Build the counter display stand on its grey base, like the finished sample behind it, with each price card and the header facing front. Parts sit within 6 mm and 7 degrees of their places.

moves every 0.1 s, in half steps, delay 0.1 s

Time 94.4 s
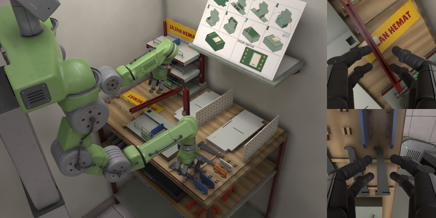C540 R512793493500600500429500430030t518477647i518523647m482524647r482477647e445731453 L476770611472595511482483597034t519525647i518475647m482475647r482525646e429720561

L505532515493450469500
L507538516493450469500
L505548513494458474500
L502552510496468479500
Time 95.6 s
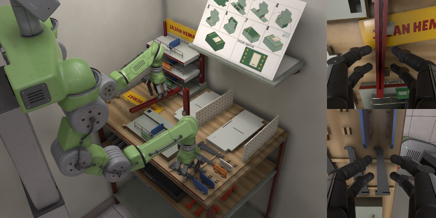C540 R512793493500600500429500430030t518477647i518523647m482524647r482477647e445731453 L478785615496600499441499580033t519525647i518475647m482475647r482525646e423730565

L499528497
L499524497
L499514497
hold
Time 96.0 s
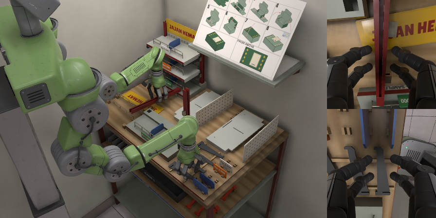C540 R512793493500600500429500430030t518477647i518523647m482524647r482477647e445731453 L478790614496600499441499580033t519525647i518475647m482475647r482525646e423731564

hold
L498498499498500499500t500497500i500503500m500503500r500498500
Lt500492500i500508500m500509500r500492500
Lt500489500i500511500m500511500r500489500
Lt500497499i500505498m500506498r500495499
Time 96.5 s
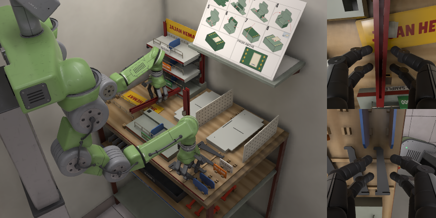C540 R512793493500600500429500430030t518477647i518523647m482524647r482477647e445731453 L478790614496600498441499581024t519520647i518480647m482480647r482521646e423731565

Lt500489496i500517494m500517493r500484494
L497498497t500481490i500528485m500528485r500473486
L499496497t500475487i500534481m500534481r500466481
L499486497
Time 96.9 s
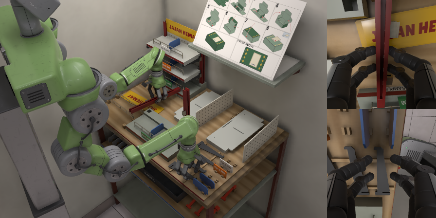C540 R512793493500600500429500430030t518477647i518523647m482524647r482477647e445731453 L478790614496600498441499580014t519515645i518485645m482486645r482516645e422731564

L498476499i500532482m500532482
L498480499
L498488499
hold
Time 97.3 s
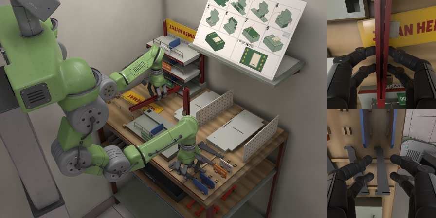C540 R512793493500600500429500430030t518477647i518523647m482524647r482477647e445731453 L478787614496600498441499581014t519515645i518485645m482486645r482515645e423730565

hold
Rt500498500i500502500m500501500r500498500 L502472490497496503500
R496498500499500497500 L505448478491490505500
R485490515495498487500 L512444455483480510500
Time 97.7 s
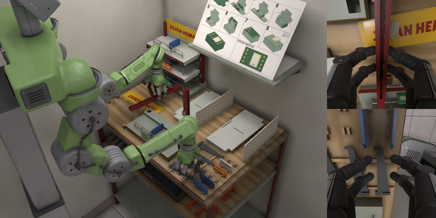C540 R512793493500600500429500430032t518476647i518524647m482524647r482476647e445731453 L478783613495600496439500579014t519515645i518485645m482486645r482515645e424729565

R471482533490496472500 L517458433472470515500
R448466557492494458500e477506493 L519468428466464519500e536452517
R432456571495494448500 L517476433464460520500
R427450578500494442500 L514480441463458521500
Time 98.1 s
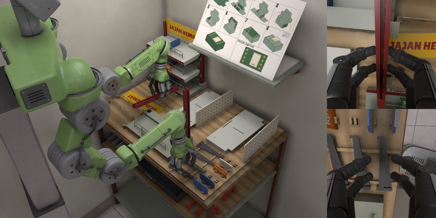C540 R503786504527596494433514427034t518475647i518525647m482525647r482475647e437732448 L482775599487595472421507561014t519515645i518485645m482486645r482515645e430721568

R427452576502496442500 L512484444461458521500
R431452578502498442500 L514482445462458519500
R433452578502498442500 L515482443462460519500
R436450582501496444500 L516482435464460520500
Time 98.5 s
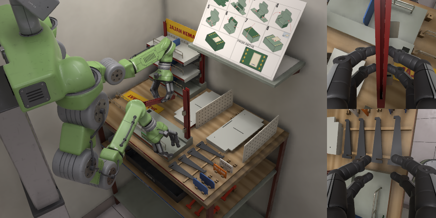C540 R490776520564576495446541426034t518475647i518525647m482525647r482475647e436734447 L485772586486582444406507533014t519515645i518485645m482486645r482515645e435713572

R438448582501498444500 L515478428464460520500
R440448583501498444500 L510482433470466516500
R440444583502498442500 L510484446478476511500
R446440584500500442500 L505490467487488505500
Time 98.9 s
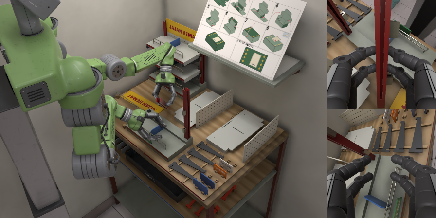C540 R478764538589545497468559426034t518475647i518525647m482525647r482475647e433733463 L489768573493567426400500509013t519515645i518485645m482486645r482515645e434712571

R456436581500500444500
R475438572496500451500
R497446555493502458500
R524464531496502468500 L499496497
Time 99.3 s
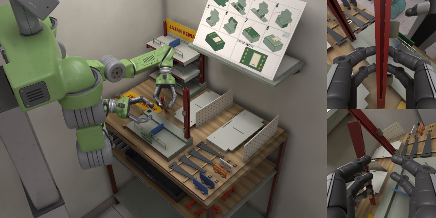C540 R473751553599510495490565424034t518475647i518525647m482525647r482475647e427729482 L489768572494565424400499507013t519515645i518485645m482486645r482515645e434712571

R538482512498500480500
R529492497
hold
R500498496501498498500
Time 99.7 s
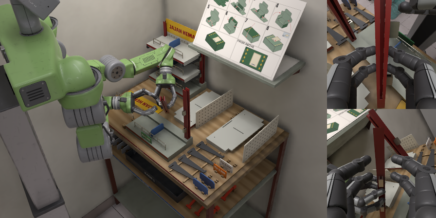C540 R478748555600501495496564424034t518475647i518525647m482525647r482475647e429729484 L489768572494565424400499507013t519515645i518485645m482486645r482515645e434712571

hold
R498500499500500500500
R501500498
R517500496500502500500
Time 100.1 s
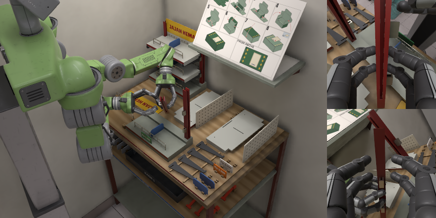C540 R478748555600500495496564424034t518475647i518525647m482525647r482475647e429729484 L489768572494565424400500507013t519515645i518485645m482486645r482515645e434712571

R532498496
R540498497498502499500
R536498497
R520498498
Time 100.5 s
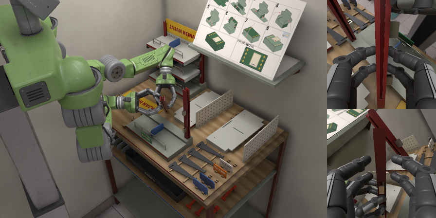C540 R485749555600500494495564423034t518475647i518525647m482525647r482475647e431729484 L489768572494565424400499507013t519515645i518485645m482486645r482515645e434712571

hold
R499498497
hold
hold
hold
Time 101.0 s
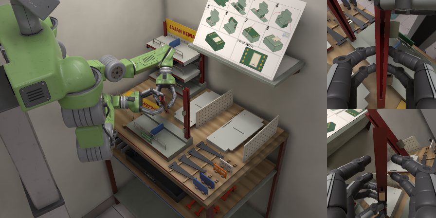C540 R487748555600500494496564423034t518475647i518525647m482525647r482475647e432729484 L489768572494565424400499507013t519515645i518485645m482486645r482515645e434712571

R500498496 Lm500531483r500467481
hold
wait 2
Rt500507500i500494500m500493500r500506500
Rt500512500i500488500m500488500r500511500
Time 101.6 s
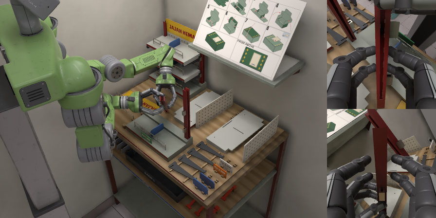C540 R487748555600500494496564423028t518478647i518523647m482522647r482478647e432729484 L489768572494565424400500507013t519515645i518485645m482486645r482515645e434712571

Rt500505498i500493498m500493498r500506498
Rt500513495i500481493m500480492r500519493
Rt500501500i500496500m500499500r500503500
Rt500506498i500493498m500492497r500507498
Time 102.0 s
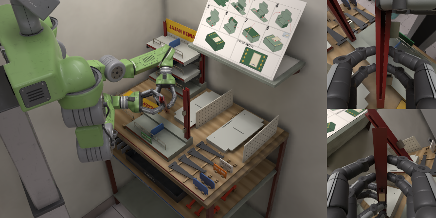C540 R487748555600500494496564423016t518484646i518516646m482516646r482484646e432729484 L489768572494565424400500507013t519515645i518485645m482486645r482515645e434712571

Rt500515494i500480491m500478491r500521491
Rt500525487i500467480m500465480r500533481
Rt500525487i500466480m500465479r500534480
hold
hold
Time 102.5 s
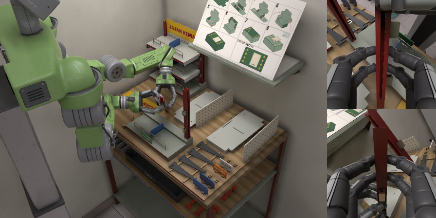C540 R487748555600500494495563423012t518486645i518514645m482514645r482486645e432729484 L489768572494565424400500507016t519517646i518484646m482485646r482517646e434712571

Lt500488495i500517493m500517493r500482492
Lt500501500i500501500m500501500r500499500
Li500499500m500499500r500501500
Lt500501500i500499500m500499500r500501500
L499498497t500501500i500498500m500498500r500501500
Lt500502500i500498500m500498500r500502500
Lt500506500i500493500m500493500r500506500
L498494499t500507500r500506500
L499484513t500505501i500494501m500494501
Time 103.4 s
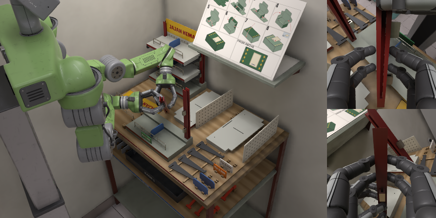C540 R487748555600500494495563423012t518486645i518514645m482514645r482486645e432729484 L489767572494565424400499507029t519523646i518478646m482478646r482522646e434712571

L500474526502498501500r500503501
L498464540504498500500
L492462551508496497500
L474468563518492492500
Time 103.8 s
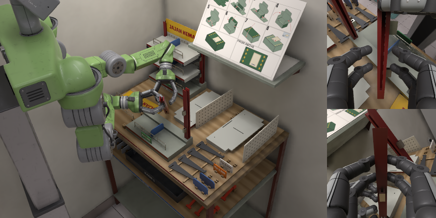C540 R487748555600500494495563423012t518486645i518514645m482514645r482486645e432729484 L489761580496567426400500506034t519525647i518476647m482476647r482525647e435705576

R498496499500498500500 L452478569530488491500
R491482511492488494500 L435482575538492492500
R483464530483474489500 L427478576542496493500
R477446555473462487500 L426474575545500497500
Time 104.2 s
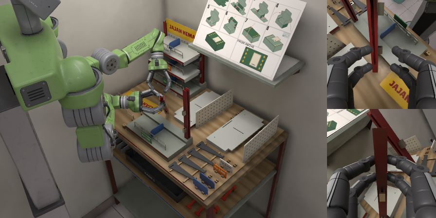C540 R486746557600497500501560420012t518486645i518514645m482514645r482486645e431730482 L479758595504581441400505500034t519525647i518476647m482476647r482525647e423705574

R473432575465456485500 L425470573546502499500
R466430583463452485500 L423468572542504502500
R460438581462450482500 L422466569538504503500
R452444575463450480500 L424464568530504506500
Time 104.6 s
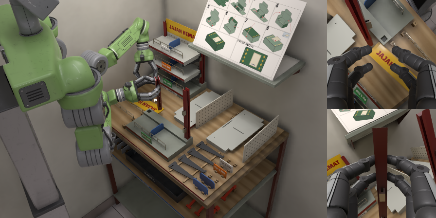C540 R478732576593491536537534413012t518486645i518514645m482514645r482486645e431729477 L462752613505596471400506503034t519525647i518476647m482476647r482525647e413703569

R447448571463452478500 L429464566520504508500
R448460557463460485500 L443470554513504510500
R459476542464468492500 L461478538510504508500
R474504522473478497500 L480488518
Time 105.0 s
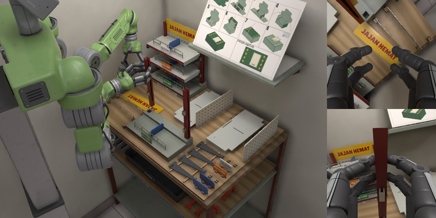C540 R468724590578496562562506422012t518486645i518514645m482514645r482486645e431727474 L450746625499598482400500506034t519525647i518476647m482476647r482525647e410698572

R488526508484486498500
R496526498
R499508497498498499500
hold
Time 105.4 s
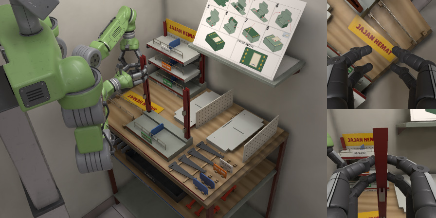C540 R467729591574500567567500426012t518486645i518514645m482514645r482486645e432727473 L449745626499598482400500506034t519525647i518476647m482476647r482525647e410698572

hold
hold
hold
R500498496 L500498496
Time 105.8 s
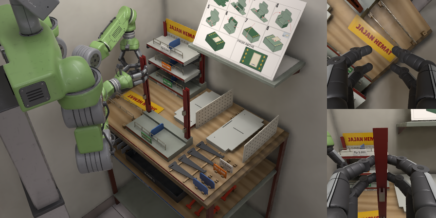C540 R466729591574500567567500426012t518486645i518514645m482514645r482486645e432727473 L449746626498598482400500506034t519525647i518476647m482476647r482525647e410698572

L500498494
hold
hold
hold
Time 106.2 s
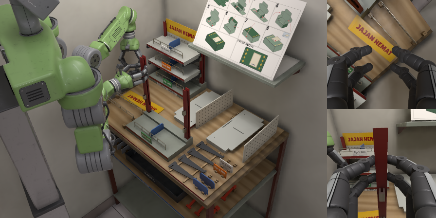C540 R466729591574500567567500426012t518486645i518514645m482514645r482486645e432727473 L449746626498598483400500506034t519525647i518476647m482476647r482525647e410698572

R499500497
R501502498498500499500
R501502498
hold
hold
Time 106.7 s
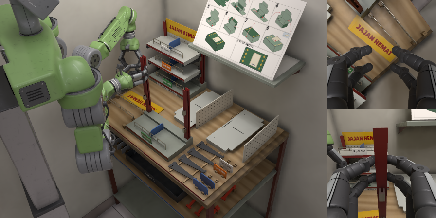C540 R467729591574500567567499426012t518486645i518514645m482514645r482486645e432727473 L449746626498598482400500506034t519525647i518476647m482476647r482525647e410698572

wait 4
R499500497502500501500
R501504498
R501506498
R500510496
R500524496
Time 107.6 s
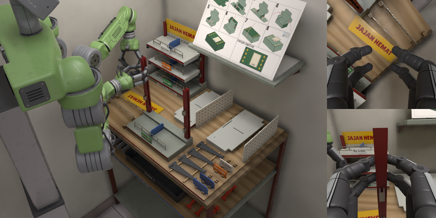C540 R467731592574500567567500426012t518486645i518514645m482514645r482486645e432727473 L449746626498598482400500506034t519525647i518476647m482476647r482525647e410698572

R499538497
R499544497
R499540497
R499524497
